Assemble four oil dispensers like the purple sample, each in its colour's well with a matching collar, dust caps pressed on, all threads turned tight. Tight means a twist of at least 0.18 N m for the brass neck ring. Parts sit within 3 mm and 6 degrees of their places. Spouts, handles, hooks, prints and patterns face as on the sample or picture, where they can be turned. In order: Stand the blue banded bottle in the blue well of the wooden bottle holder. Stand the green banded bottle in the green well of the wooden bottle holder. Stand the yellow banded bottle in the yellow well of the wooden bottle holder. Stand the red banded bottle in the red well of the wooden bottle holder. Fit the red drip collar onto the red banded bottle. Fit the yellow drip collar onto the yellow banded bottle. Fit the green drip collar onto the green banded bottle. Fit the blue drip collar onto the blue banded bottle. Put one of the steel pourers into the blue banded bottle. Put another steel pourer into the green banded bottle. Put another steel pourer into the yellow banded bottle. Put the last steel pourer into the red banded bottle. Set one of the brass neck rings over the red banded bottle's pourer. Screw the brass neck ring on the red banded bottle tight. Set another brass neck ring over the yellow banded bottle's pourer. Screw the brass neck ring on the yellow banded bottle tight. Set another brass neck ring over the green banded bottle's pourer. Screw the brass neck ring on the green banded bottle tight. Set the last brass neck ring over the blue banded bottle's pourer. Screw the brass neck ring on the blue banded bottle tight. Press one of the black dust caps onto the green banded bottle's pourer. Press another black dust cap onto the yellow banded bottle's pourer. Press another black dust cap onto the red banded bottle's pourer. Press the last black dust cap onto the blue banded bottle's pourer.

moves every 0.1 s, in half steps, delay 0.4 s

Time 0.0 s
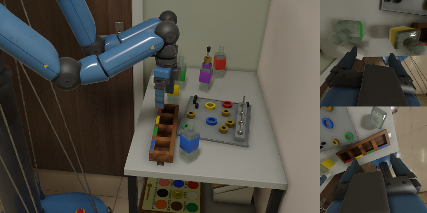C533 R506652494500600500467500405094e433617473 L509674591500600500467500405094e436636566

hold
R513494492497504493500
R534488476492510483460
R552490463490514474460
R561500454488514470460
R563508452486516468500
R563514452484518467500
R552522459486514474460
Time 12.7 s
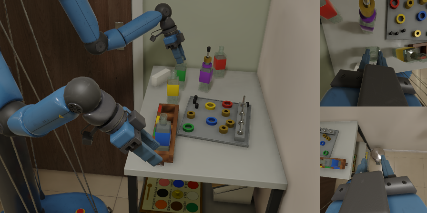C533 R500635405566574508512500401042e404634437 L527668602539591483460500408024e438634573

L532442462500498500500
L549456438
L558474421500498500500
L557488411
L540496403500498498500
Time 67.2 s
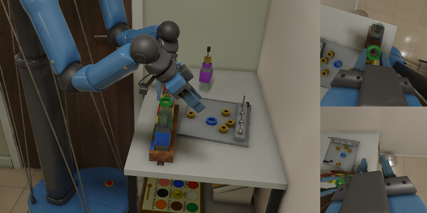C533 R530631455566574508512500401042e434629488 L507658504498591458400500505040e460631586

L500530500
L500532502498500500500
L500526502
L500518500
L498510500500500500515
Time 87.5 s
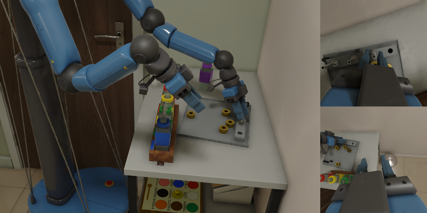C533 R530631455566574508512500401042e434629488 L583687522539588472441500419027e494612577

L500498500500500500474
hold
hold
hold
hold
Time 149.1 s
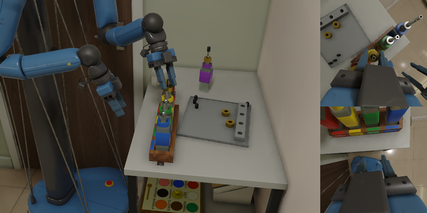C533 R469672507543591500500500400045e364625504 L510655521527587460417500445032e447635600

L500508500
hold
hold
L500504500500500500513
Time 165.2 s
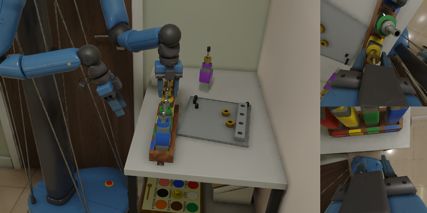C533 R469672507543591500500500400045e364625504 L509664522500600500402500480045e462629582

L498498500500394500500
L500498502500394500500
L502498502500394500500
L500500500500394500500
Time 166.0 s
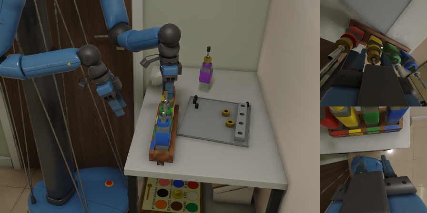C533 R469672507543591500500500400045e364625504 L509664522500600500525500403045e462629582

L500500500500394500476
L500500500500394500500
L500498500500402500500
L498498500500440500500
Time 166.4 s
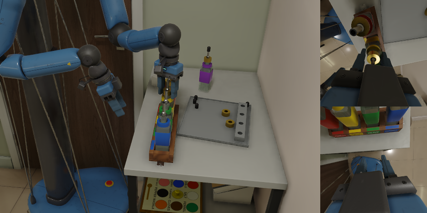C533 R469672507543591500500500400045e364625504 L509664522500600500588500452045e462629582

L500498500500488500500
L500500500500542500500
L500500500500586500500
L498500500500604500500
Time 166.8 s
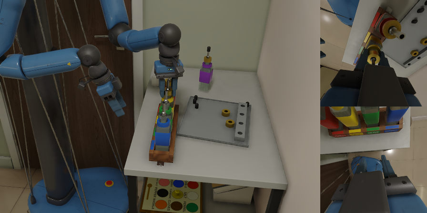C533 R469672507543591500500500400045e364625504 L509664522500600500596500529033e462629582

L498500500500604500500
L500500500500604500500
L500500500500606502500
L500500500500606500500
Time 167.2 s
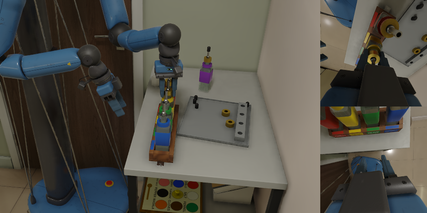C533 R469672507543591500500500400045e364625504 L509664522500600500600500504033e462629582

L500500500500606500500
L500500500502606500500
L500500500502606500500
L500500502500606500500
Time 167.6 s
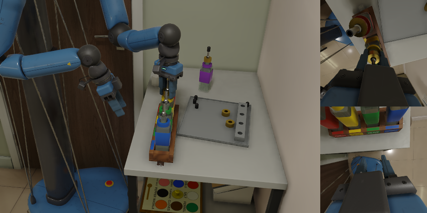C533 R469672507543591500500500400045e364625504 L509664522500600500572500430033e462629582

L500500502500606500500
L500500500500606498500
L500500500500604498500
L500500502502604500500
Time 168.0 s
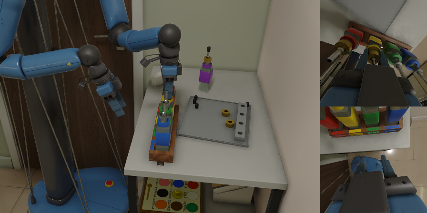C533 R469672507543591500499500400045e364625504 L509664522500600500498500400033e462629582

L500500500502606500500
L500500500500606498500
L500500502500606498500
L500500502500606500500
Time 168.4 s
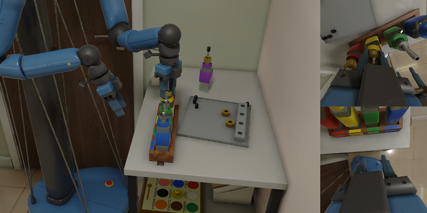C533 R469672507543591500500500400045e364625504 L509664522500600499426499432033e462629582

L500500500500606500500
L500500500500606498500
L500500500500606498500
L502500500500604500500
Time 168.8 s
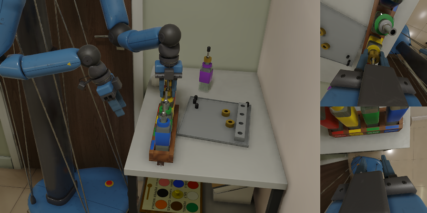C533 R469672507543591500500500400045e364625504 L509664522500600500400500507033e462629582

L502500500500604500500
L500500500498606500500
L500500500498606500500
L500500500500606500500
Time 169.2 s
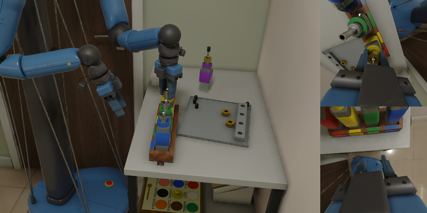C533 R469672507543591500500500400045e364625504 L509664522500600500437500578033e462629582

L500500500500598500512
L500500500500560500500
L500500500500522500500
hold
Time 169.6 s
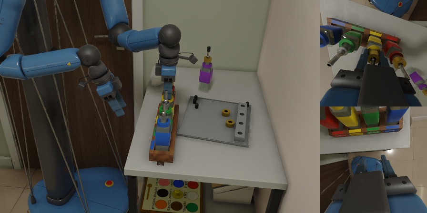C533 R469672507543591500500500400045e364625504 L509664522500600500512500599033e462629582

hold
hold
L500498500500454500500
L500498500500408500500
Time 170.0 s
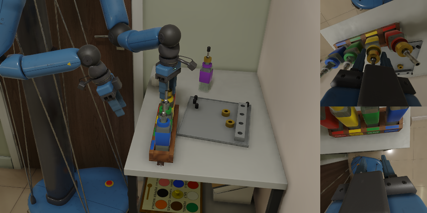C533 R469672507543591500500500400045e364625504 L509664522500600501557500582045e462629582

L500498500500396500500
L500500500500396500500
L500500500500394500500
L500500502500394500500
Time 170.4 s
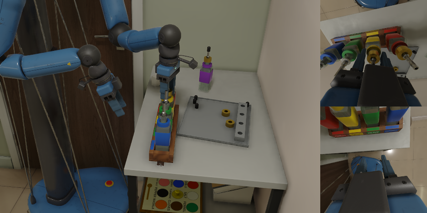C533 R469672507543591500500500400045e364625504 L509664522500600500535500594045e462629582

L500498502500394500500
L500498500500394500500
L500498500500396500500
L498500500500396500500
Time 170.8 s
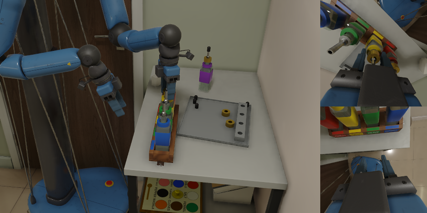C533 R469672507543591500500500400045e364625504 L509664522500600500457500590045e462629582

L498500500500394500500
L500500500500394500500
L500498500500394500500
L500498500500394500500
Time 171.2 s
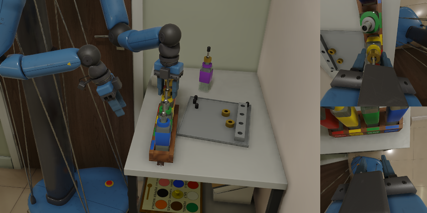C533 R469672507543591500500500400045e364625504 L509664522500600500405500531045e462629582

L500498500500396500500
L500500500500396500500
L500500500500394500500
L500500500500394500500
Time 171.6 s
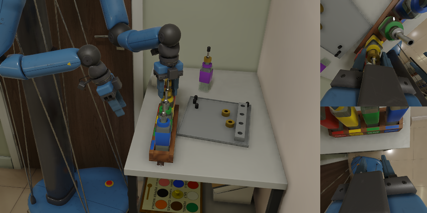C533 R469672507543591500500500400045e364625504 L509664522500600500413500451045e462629582

L500498500500396500500
L500498500500394500500
L500500500500394500500
L500500500500394500500
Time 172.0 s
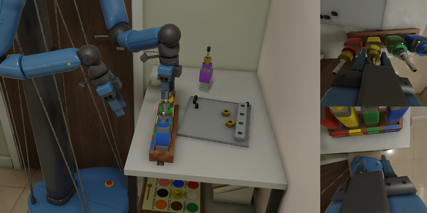C533 R469672507543591500500500400045e364625504 L509664522500600500475500403045e462629582

L500498500498394500500
L500498500498396500500
L500500502500396500500
L500500500500394500476
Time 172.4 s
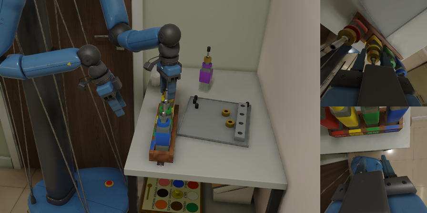C533 R469672507543591500500500400045e364625504 L509664522500600500553500415045e462629582

L500498500500394500500
L500498500500402500500
L500500500500440500500
L500500500500488500500
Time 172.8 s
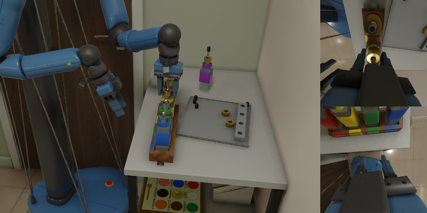C533 R469672507543591500500500400045e364625504 L509664522500600500598500480045e462629582

L500500500500542500500
L500500500500582500500
L500500500500600500500
L500500500500604500500
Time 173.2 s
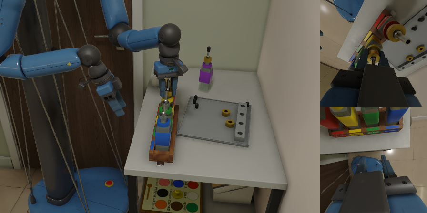C533 R469672507543591500500500400045e364625504 L509664522500600500593500536033e462629582

L500500500500602500500
L500500500500602500500
L500500500500604500500
L500500500500604500500
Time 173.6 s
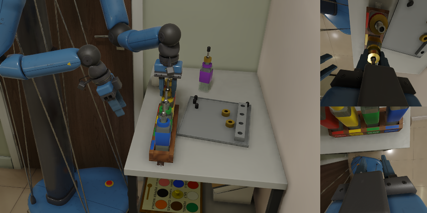C533 R469672507543591500500500400045e364625504 L509664522500600500597500475033e462629582

L500500500500602500500
L500500500500602500500
L500500500500604498500
L500500500500604498500
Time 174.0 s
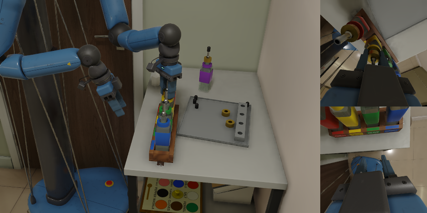C533 R469672507543591500500500400045e364625504 L509664522500600500550500413033e462629582

L500500500500602500500
L500500502502604500500
L500500502500606500500
L500500502500600500500
